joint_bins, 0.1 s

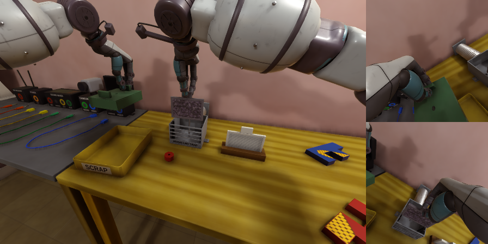R joints 141 22 -78 98 63 -103 82, 786 45 221, 9 -2 -100, 97 -22 9, 3, tips 22 46 153, 30 69 155, 6 70 155. L joints 148 53 -89 88 88 -74 24, 855 305 223, 0 0 -100, -98 21 0, 6, tips 21 -43 153, 31 -68 155, 6 -71 155. Torso joints 279. Base. Head 5 27. Camera 270 8 355, 89 8 -45, 9 -100 0

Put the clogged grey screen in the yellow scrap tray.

129 120 127 124 125 129 131 0 128 128 128 128 128 128 128 128 128 128 131 128 125 130 128 122 0 128 128 128 128 128 128 128 128 128 128 128 128 128 128 128
